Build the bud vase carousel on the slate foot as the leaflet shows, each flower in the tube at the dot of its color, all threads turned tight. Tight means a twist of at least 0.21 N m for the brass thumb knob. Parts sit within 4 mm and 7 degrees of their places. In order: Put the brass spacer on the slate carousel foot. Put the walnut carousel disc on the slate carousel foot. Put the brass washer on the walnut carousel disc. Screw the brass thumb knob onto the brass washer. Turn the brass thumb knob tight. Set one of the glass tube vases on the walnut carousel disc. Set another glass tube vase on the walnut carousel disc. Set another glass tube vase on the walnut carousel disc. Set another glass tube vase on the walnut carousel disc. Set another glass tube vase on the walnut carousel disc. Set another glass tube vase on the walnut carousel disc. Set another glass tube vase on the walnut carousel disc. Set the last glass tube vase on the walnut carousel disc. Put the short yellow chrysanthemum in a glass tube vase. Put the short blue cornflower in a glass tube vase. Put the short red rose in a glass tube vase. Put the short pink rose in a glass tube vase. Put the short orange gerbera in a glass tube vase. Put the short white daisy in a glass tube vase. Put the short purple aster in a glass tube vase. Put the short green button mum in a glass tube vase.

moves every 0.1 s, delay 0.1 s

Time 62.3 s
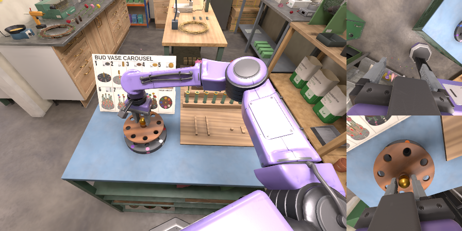C550 R466634355499600500596501474040e545560331 L364553264500600500592500538094e444510244 E477550

hold
R500500500500488500500
R500500500500466500500e503510502
R500500500500446500500e503518504
R500500500501433500500
R500500500501428500500e503521504
R500500500501426500500
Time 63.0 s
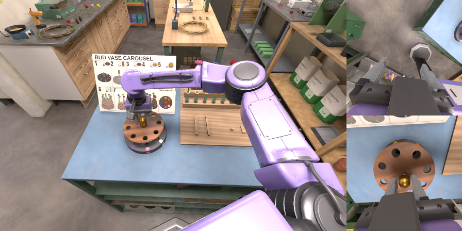C550 R466634355499600499598501519040e546564332 L364553264500600500592500538094e445510244 E477550

R500500500500426500500e504520502
R500500500500426501500
R501500500500426501500e503521502
R500500500501425501500
R501500500501425501500e502518502
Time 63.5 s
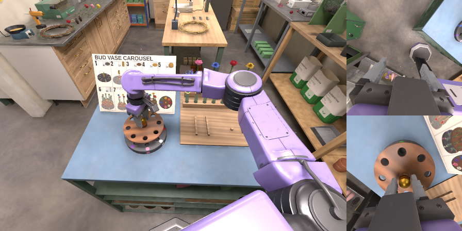C550 R466634355499600499537501593040e547571333 L364553264500600500592500538094e445510244 E477550

R500500500501425500500e500517500
R500500499501425500500
R500500500501425500500e501519499
R500500500501425501500
R500501500500425501500e499519499
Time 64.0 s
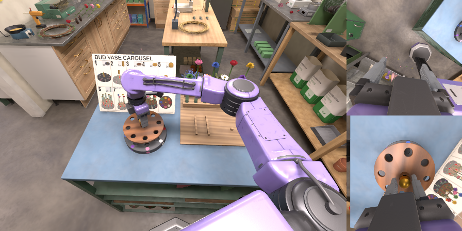C550 R466633355500600500440500580040e547578333 L364553264500600500592500538094e444510244 E477550

R500500500500426501500e499520498
R500500500500426500500
R500500500501426501500e498517498
R500500500501425501500
R500500499501425501500e498518497
